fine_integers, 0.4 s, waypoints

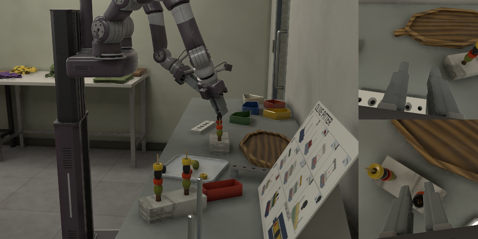R 482 -372 1014, 38 28 -88, 60 -80 0, 19. L 427 -103 1050, 74 -35 -57, -44 -90 -1, 28. Base. Camera 310 -1877 1347, 1 97 -24, 100 -1 0
48187,-37192,101381,-27652,-9151,-6927,1871,42711,-10331,105002,25513,-5912,13359,2770,0,0,0

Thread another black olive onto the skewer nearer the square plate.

48171,-37276,98290,-27673,-9141,-6905,1690,42821,-10422,104966,25521,-5913,13352,2770,7,4,1
